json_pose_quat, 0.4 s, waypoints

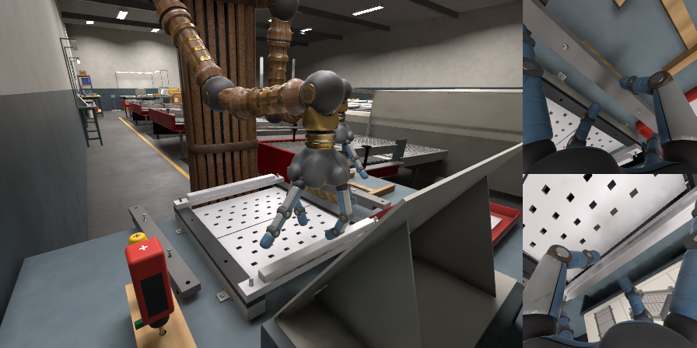R 753 -17 127, 4 0 -100, 96 26 4, 54, tips 0 -36 179, 146 0 158, 0 37 179, -146 0 157. L 434 284 125, 0 0 -100, -19 98 0, 54, tips 0 36 179, 144 0 160, 0 -37 179, -140 0 163. Base. Camera 1144 -320 420, -86 38 -33, 40 92 0
{"right": {"position": [0.753, -0.017, 0.127], "rotation": [0.015, 0.607, 0.795, 0.014], "gripper": 0.054, "thumb": [0.000, -0.036, 0.179], "index": [0.146, 0.000, 0.158], "middle": [0.000, 0.037, 0.179], "ring": [-0.146, 0.000, 0.157]}, "left": {"position": [0.434, 0.284, 0.125], "rotation": [0.001, -0.094, 0.996, -0.002], "gripper": 0.054, "thumb": [0.000, 0.036, 0.179], "index": [0.144, 0.000, 0.160], "middle": [0.000, -0.037, 0.179], "ring": [-0.140, 0.000, 0.163]}, "base": [0.000, 0.000, 0.000]}

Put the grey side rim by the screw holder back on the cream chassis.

{"right": {"position": [0.682, -0.113, 0.128], "rotation": [0.010, 0.419, 0.908, 0.009], "thumb": [0.000, -0.037, 0.178], "ring": [-0.145, 0.000, 0.158]}, "left": {"position": [0.434, 0.283, 0.119], "rotation": [0.001, -0.094, 0.996, 0.000], "thumb": [0.000, 0.037, 0.178], "index": [0.146, 0.000, 0.157], "middle": [0.000, -0.038, 0.179], "ring": [-0.146, 0.000, 0.157]}}
